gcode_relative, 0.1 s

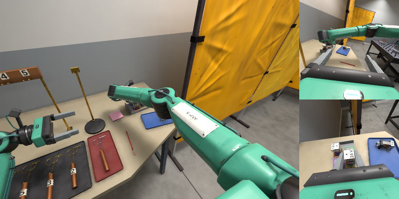R 817 -284 86, 10 -84 -54, -99 -13 2, 35. L 592 92 231, 12 -99 -7, -99 -13 3, 110. Camera 136 -35 609, 73 -33 -59, -41 -91 0

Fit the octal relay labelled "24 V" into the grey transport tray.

T1 G91 G1 X0.3 Y-0.5 Z-1.6 A0.0 B0.0 C0.0 S24.7
